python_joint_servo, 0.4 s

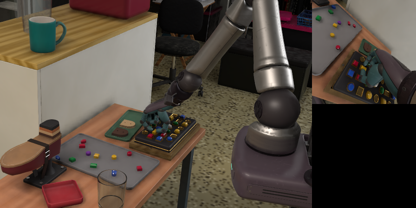R joints 68 41 32 122 19 -7 -53, 418 -236 827, -6 1 -100, 96 -26 -6, 7, tips 18 31 107, 18 60 109, 6 45 63, -10 43 56, -22 42 51. Torso joints 664. Camera 209 1179 1584, 14 -90 -41, -98 -18 8
arm.servo_j([1.194, 0.708, 0.553, 2.122, 0.333, -0.130, -0.924])
arm.gripper.move(0.007)
arm.move_thumb(0.018, 0.031, 0.107)
arm.move_index(0.018, 0.060, 0.109)
arm.move_middle(0.006, 0.045, 0.063)
arm.move_ring(-0.010, 0.043, 0.056)
arm.move_little(-0.022, 0.042, 0.051)
torso.move(0.664)

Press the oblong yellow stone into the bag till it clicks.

arm.servo_j([1.193, 0.704, 0.553, 2.123, 0.334, -0.127, -0.923])
arm.move_index(0.018, 0.063, 0.108)
arm.move_middle(0.006, 0.043, 0.073)
arm.move_ring(-0.010, 0.042, 0.062)
arm.move_little(-0.022, 0.039, 0.056)
